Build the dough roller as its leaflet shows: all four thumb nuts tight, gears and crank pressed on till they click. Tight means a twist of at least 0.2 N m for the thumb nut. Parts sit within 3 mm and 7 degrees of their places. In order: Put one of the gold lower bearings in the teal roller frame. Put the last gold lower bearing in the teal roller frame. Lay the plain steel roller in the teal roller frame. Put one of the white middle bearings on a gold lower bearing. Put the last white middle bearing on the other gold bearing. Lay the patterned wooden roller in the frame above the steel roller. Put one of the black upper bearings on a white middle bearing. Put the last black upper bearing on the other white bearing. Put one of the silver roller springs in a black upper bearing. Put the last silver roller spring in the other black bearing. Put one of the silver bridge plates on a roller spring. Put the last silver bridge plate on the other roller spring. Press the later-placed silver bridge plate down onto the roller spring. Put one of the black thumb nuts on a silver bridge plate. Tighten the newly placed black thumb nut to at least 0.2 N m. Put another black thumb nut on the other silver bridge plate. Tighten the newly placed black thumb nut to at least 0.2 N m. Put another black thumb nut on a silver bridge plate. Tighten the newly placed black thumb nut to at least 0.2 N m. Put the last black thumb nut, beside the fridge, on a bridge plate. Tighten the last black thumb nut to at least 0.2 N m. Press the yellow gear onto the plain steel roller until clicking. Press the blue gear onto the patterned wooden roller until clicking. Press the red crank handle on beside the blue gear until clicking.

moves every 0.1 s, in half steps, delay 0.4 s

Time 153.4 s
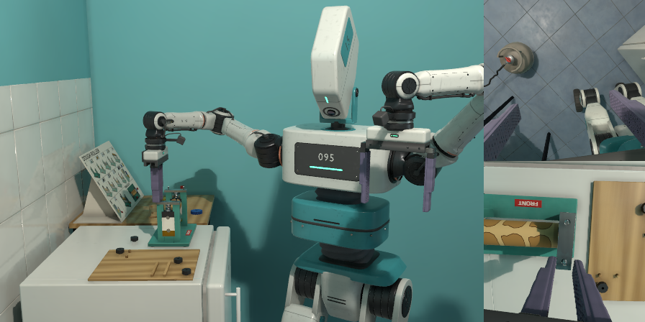C511 R432616675500600500486500401005e485556729 L587583531500600500418500557128e658516555

R499502499499546499500
R500502497499592499500
R500502497500608500500
R500502494500610500500
R499502493499610501500
R496502490500610500500e499490496
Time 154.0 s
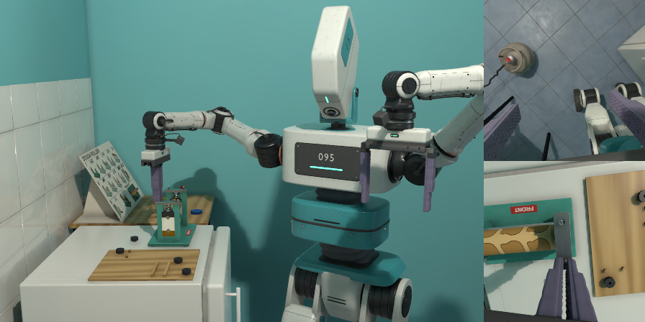C511 R432616676500600500453500412005e485554729 L587583532500600500418500557128e658516555

R495502488499610501500e497492494
R492502488499610501500e499488496
R489502488497612503500
R488502490497612503500
R485502490498610504500
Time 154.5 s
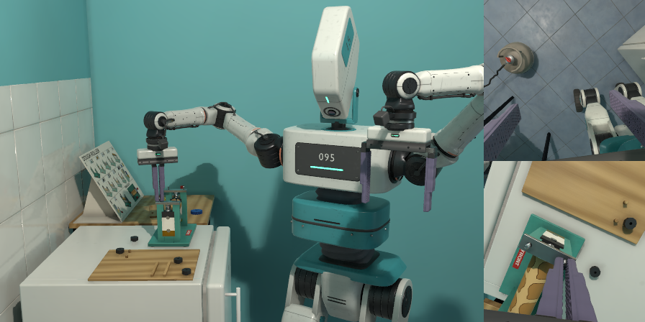C511 R434616676501600501401501485005e486550728 L587583532500600500418500557128e658516555

R485502492498610504500
R483502494498612507500e506482495
R483502494498612507500
R485502495498610504500
R485502498500610506500
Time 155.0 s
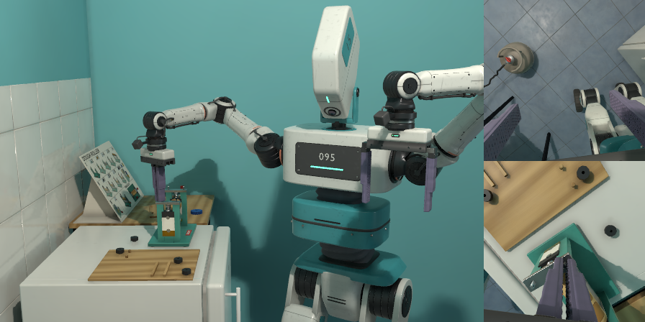C511 R434616675503600501446500584005e487544726 L587583531500600500418500557128e658516555

R486502497501610504500
R486502497501610504500
R486502497501610504500e505472485
R487502495501610504500e505474485
R487502495500612503500
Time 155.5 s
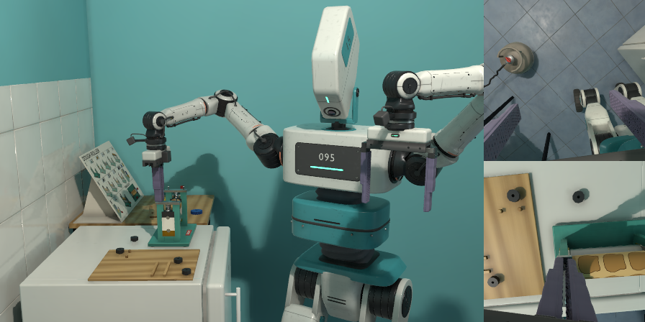C511 R434616675502600500546499589005e488537723 L587583531500600500418500557128e658516555

R487502495500612503500
R486502494500610503500
R486502494500602503529
R485502495500564503500
R485502495500524503500
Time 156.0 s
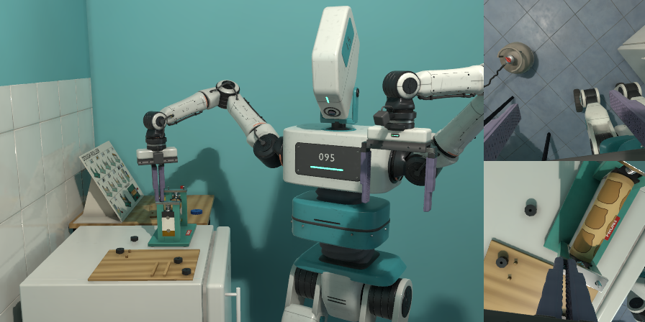C511 R434616676501600500600499505005e491528718 L587583532500600500418500557128e658516555

hold
hold
hold
hold
hold
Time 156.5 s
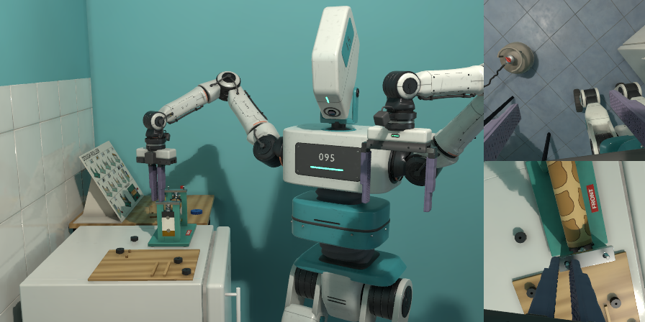C511 R432616675501600500590500457035e491523713 L587583531500600500418500557128e658516555

hold
R500500500500454500500
R500500500500408500500e495538532
R499500501500392500500
R500500503500390500500
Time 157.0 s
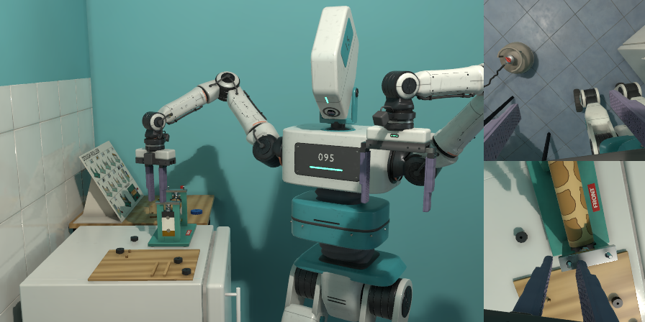C511 R432616675500600500590500457034e491523713 L587583531500600500418500557128e658516555

R500500500500390500500
R501500499500392500500
R500500500500392500500
R500500500500392500500
R500500500500392500500e494534517
